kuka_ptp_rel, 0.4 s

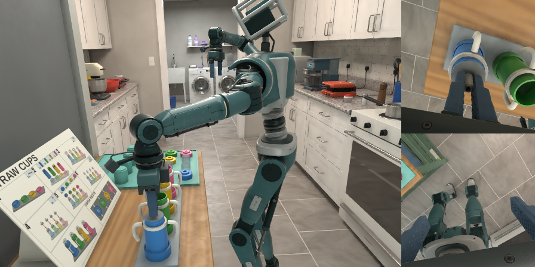R joints 127 46 -92 121 -55 98 -103, 316 -156 371, 0 0 -100, 0 -100 0, 110. L joints 92 107 -100 54 -86 83 -24, 148 780 140, 0 0 -100, 48 -88 0, 11. Torso joints 471. Base. Camera -205 1281 522, 38 -87 -30, -92 -39 -3

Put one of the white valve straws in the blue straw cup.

L: PTP_REL {A1 -0.06, A2 0.02, A3 0.02, A4 0.03, A5 0.01, A6 0.02, A7 0.01}
L: GRIP(29.6)
